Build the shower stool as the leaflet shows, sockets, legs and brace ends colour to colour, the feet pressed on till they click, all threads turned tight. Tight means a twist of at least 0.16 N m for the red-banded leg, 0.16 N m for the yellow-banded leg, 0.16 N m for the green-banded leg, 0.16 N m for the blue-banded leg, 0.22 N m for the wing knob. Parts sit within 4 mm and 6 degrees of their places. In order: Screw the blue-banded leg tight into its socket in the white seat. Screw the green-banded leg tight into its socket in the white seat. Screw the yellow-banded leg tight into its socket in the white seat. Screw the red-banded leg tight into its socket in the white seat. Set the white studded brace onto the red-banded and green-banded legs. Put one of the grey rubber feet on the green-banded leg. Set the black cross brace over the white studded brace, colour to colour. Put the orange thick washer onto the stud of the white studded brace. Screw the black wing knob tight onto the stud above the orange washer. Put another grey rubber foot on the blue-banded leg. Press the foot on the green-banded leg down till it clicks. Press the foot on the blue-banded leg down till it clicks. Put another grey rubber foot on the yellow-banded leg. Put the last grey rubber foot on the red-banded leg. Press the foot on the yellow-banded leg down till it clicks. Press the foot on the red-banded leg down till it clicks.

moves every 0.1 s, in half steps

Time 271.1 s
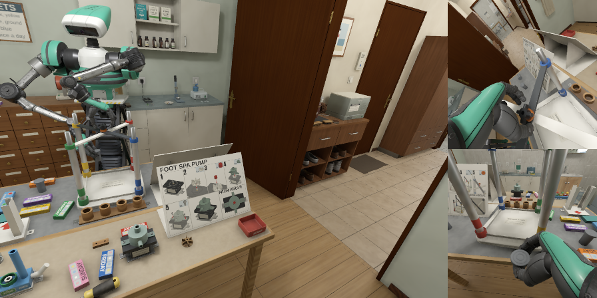C527 R325673542554582517529501404021t515526624i524562626m506563625r490543556l478542551e215597558 L369608496500600500411500454048t515485624i523422625m507422625r490460566l479461560e387538554

hold
hold
L501500502500490500500t500499500i500501500m500501500
L498498501500480500500t500495500i500505500m500505500
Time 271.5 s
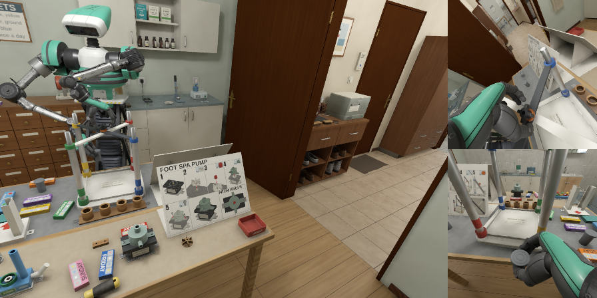C527 R325673543554582517529501404021t515526624i524562626m506563625r490543556l478542551e215597558 L369607496500600500416500446048t515485624i523422625m507422625r490460566l479461560e386539553

L497498499500482500500
Lt500496500i500505500m500505500
Lt500496500i500505500m500505500
Li501505500m500505500
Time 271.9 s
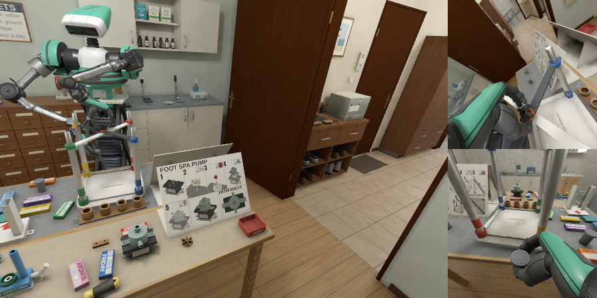C527 R325673542554582517529501404021t515526624i524562626m506563625r490543556l478542551e215597558 L368607496500600500421500439036t515480624i523428625m507429625r490460566l479461560e385540553

Lt500496500i501505500m500505500
Lt500496500i500505500m500505500
L500500500t500496500i500505500m499500500
Lt500496500i500503500
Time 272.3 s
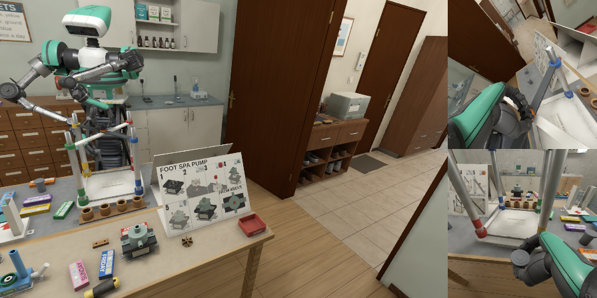C527 R325673543554582517529501404021t515526624i524562626m506563625r490543556l478542551e215597558 L368607497500600500421500439027t515475624i524434626m507433626r490460566l479461560e385540553

Lt500496500i500499500m500499500
L500500500500508500500t500501500i500502500m500501500e498488501
L499500498500542500500t500492498i499507498m500505498r500500499l500500499
L501500497500580500500t501484496i498511497m500509497r500500497l500500497
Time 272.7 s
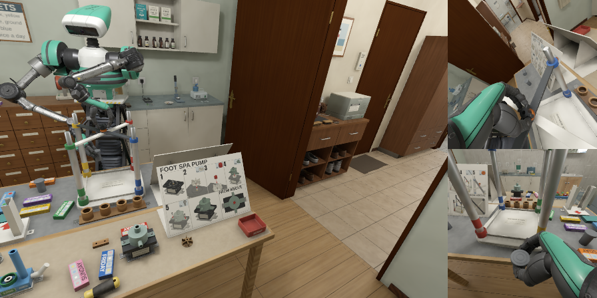C527 R325673542554582517529501404021t515526624i524562626m506563625r490543556l478542551e215597558 L368607496500600500414500448025t515473624i524434626m506432625r490460566l479461560e386538553

L501500497500600500500t501482495i498512497m500509497l501500497
L499498498500604500500t502481494i499512496m499510496r500500497e552462535
L499498498500606500500t502478493i499513496m499510496r500500497l501500497
L499498498500606500500t502477492
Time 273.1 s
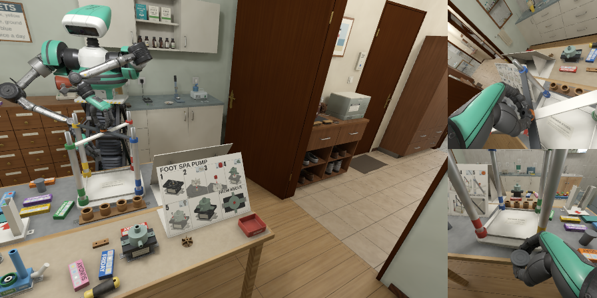C527 R325673542554582517529501404021t515526624i524562626m506563625r490543556l478542551e215597558 L368607496500600500402500519022t515472624i523436625m506434625r490460562l479461556e397531560

L499498498500604500500r500500497l500500498e566482552
L498498501500604500500r500499497l500500498
L498498501500604500500e569496562
L500498500500604500500r500499498l500499498
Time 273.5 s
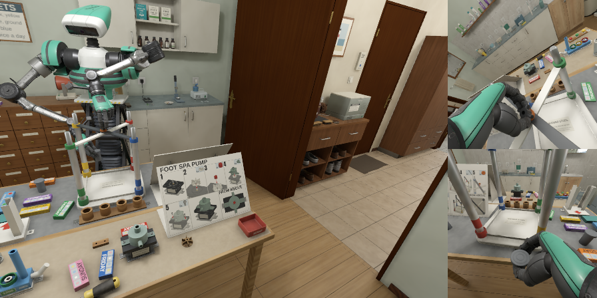C527 R325673543554582517529501404021t515526624i524562626m506563625r490543556l478542551e215597558 L368607496500600501433500575021t515471624i523436625m506434625r490460559l479461553e410529571

L499500498498604501500e567530563
L500500500498602501500
L500498500500594500500r499499499l500499499
L502498499501586502500
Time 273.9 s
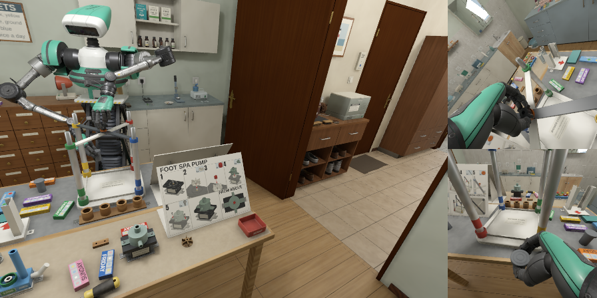C527 R325673543554582517529501404021t515526624i524562626m506563625r490543556l478542551e215597558 L367607496501600500508500600021t515471624i523436625m507434625r490459557l479460552e421534582

L501498497501580502500
L501498497499578503500r500498499l500499499
L500500500499576503500
L500500500500578500500
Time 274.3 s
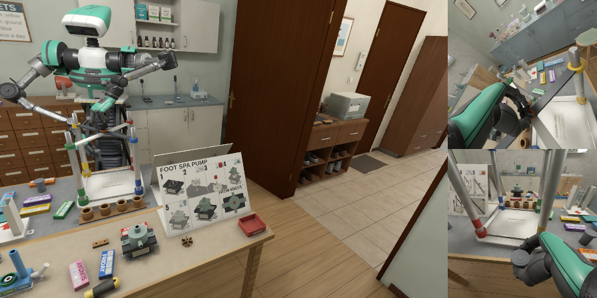C527 R325673542554582517529501404021t515526624i524562626m506563625r490543556l478542551e215597558 L367607496500600500560500580021t515471624i523436625m507434625r490457556l478458551e424539584

L500500500500586500500
L498500501500594500500
L498500501501600502500
L498500501500604500500e447524432
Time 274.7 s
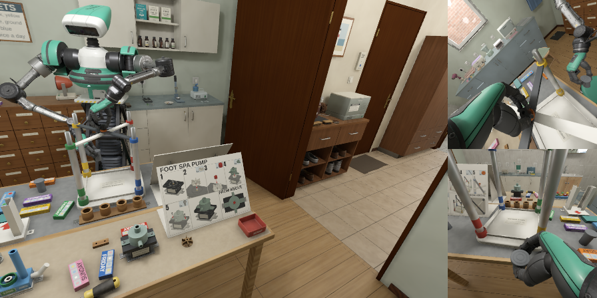C527 R325673543554582517529501404021t515526624i524562626m506563625r490543556l478542551e215597558 L368607496500600500596500529021t516471624i523436625m507434625r490457556l478458551e420548576

L498500501500606500500
L498500501502606499500
L498500501502606499500e408508427
L499500503501606497500
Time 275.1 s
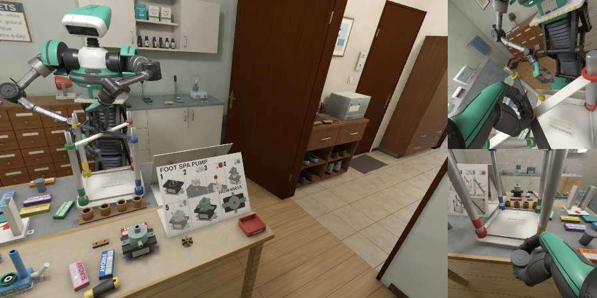C527 R325673543554582517529501404021t515526624i524562626m506563625r490543556l478542551e215597558 L367607496499600500590501456021t516471624i524436625m507434625r490457556l478458551e405551562

L501498502501608497500
L501498502501592497500
L498498501502552496500
L500498500502518496500
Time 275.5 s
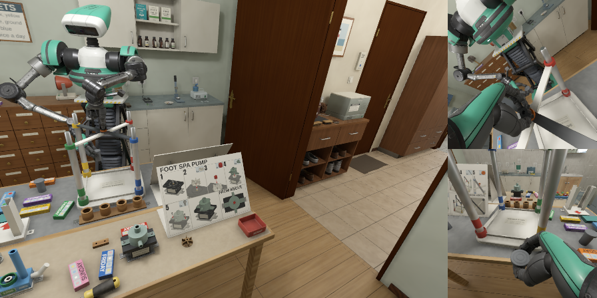C527 R325673542554582517529501404021t515526624i524562626m506563625r490543556l478542551e215597558 L367607496499600500550500414021t516471624i524436625m507434625r490457556l478458551e389552553

L500498500501504497500t500478492
hold
Lt500480493i499512496m499509497
Lt500488497i499507498m499505499
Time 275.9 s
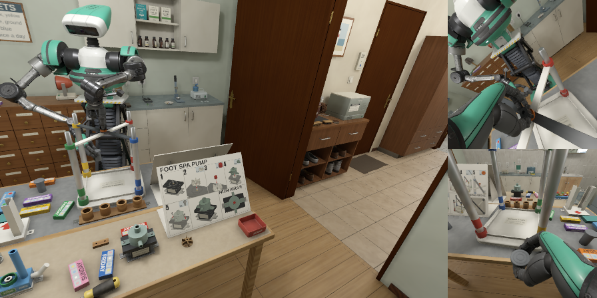C527 R325673543554582517529501404021t515526624i524562626m506563625r490543556l478542551e215597558 L368607496500600500549500413021t516471624i524436625m507434625r490457556l478458551e388552553

Lt500498500i500501500m500501500
Lt500501500i500499500m500500499
Lt500501500i500499500m500499500
L500500500t500501500i500498500m500498500
Lt500502500i500498500m500498500
Lt500508500i500492500m500493500r500502502l500501502
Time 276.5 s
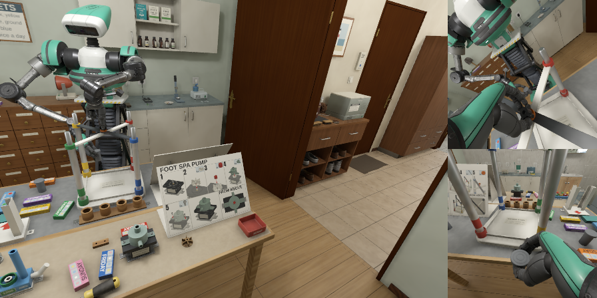C527 R325673542554582517529501404021t515526624i524562626m506563625r490543556l478542551e215597558 L367607496500600500549500413029t516475624i524432626m507430625r490457556l478458551e388552553

Lt500511500i500489500m500489500r500501504l500501503
Lm500493500r500503504l501502506
Lt499504500r500501506l500501504
Lr500500504l500500502
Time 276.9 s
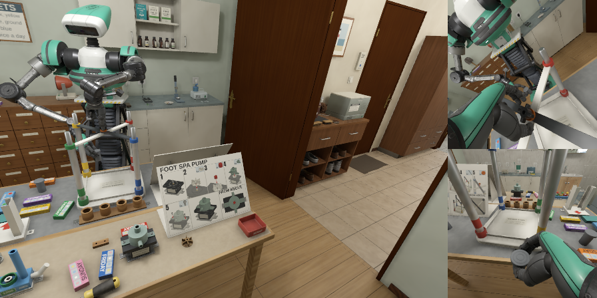C527 R325673542554582517529501404021t515526624i524562626m506563625r490543556l478542551e215597558 L368607496500600500549500413048t515484624i524422626m507422625r490460562l478460556e388552553

Lr500500504l500500502
L500500500500484500500
L500500500500448500500r500500502e546494517
L502500499500416500500l501500501
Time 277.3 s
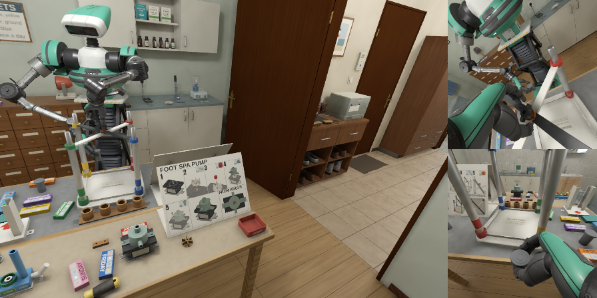C527 R325673542554582517529501404021t515526624i524562626m506563625r490543556l478542551e215597558 L367608496501600500567499426048t515485624i524421626m507422625r490460565l478460558e392552554

L503500501498400501500r500500501l501500501
L502496499498396501500e598494567
L500498500499396503500l500500501
L499498498499396503500e580482576
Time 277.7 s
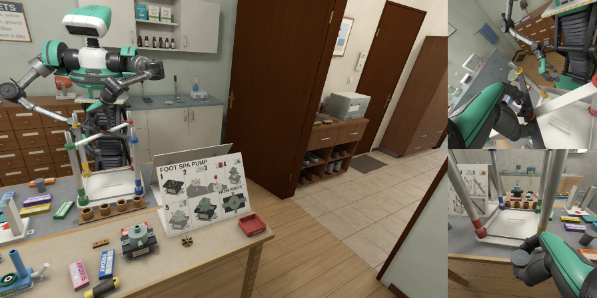C527 R325673542554582517529501404021t515526624i524562626m506563625r490543556l478542551e215597558 L367608496501600500599499489048t515485624i524421626m507422625r490460566l479460559e410551566

L500500500498396501500
L502498499498398501500
L500500500498402501500
L500498500498406501500e528458549
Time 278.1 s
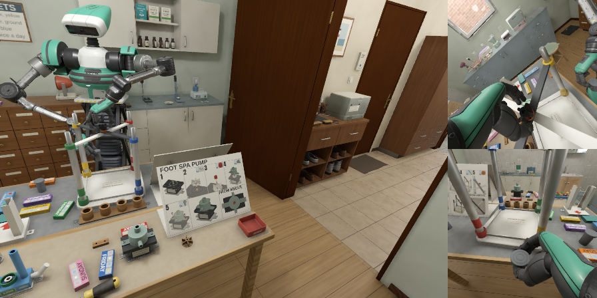C527 R325673543554582517529501404021t515526624i524562626m506563625r490543556l478542551e215597558 L368608496500600501582499557048t515484624i524421626m507422625r490460566l478460559e422546580

L500496500498414501500
L500498500498420501500
L499498498500422500500e498468508
L500500500500422500500e500498500
